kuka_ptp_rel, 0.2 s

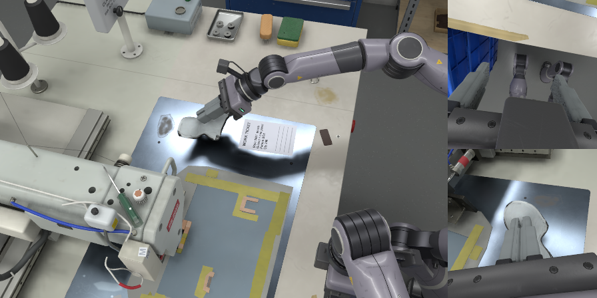R joints 103 17 -112 44 -66 30 -2, 761 -148 92, 75 35 -56, 42 -91 -1, 4. L joints 126 40 -96 98 120 -103 60, 399 195 173, 0 0 -100, 0 -100 0, 94. Torso joints 165. Camera 479 442 936, 20 -51 -84, -96 -28 -7

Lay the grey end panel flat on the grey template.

R: GRIP(6.0)
